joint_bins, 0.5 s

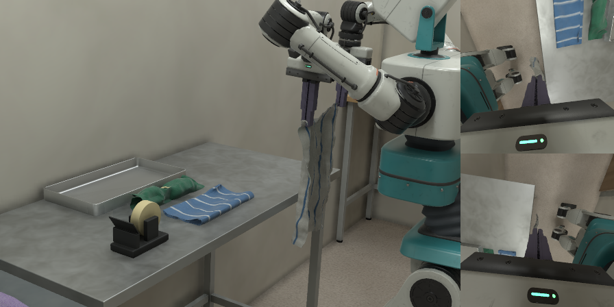R joints 130 40 -100 118 -58 88 165, 349 -130 1070, 5 3 -100, -100 -1 -5, 2. L joints 129 30 -102 116 -58 81 170, 348 81 1051, 5 -3 -100, 100 0 5, 3. Torso joints 334. Base. Camera -417 1601 1446, 53 -80 -28, -83 -56 3

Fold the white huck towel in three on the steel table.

118 122 117 112 123 124 113 6 114 124 121 112 122 127 114 0 128 128 128 128
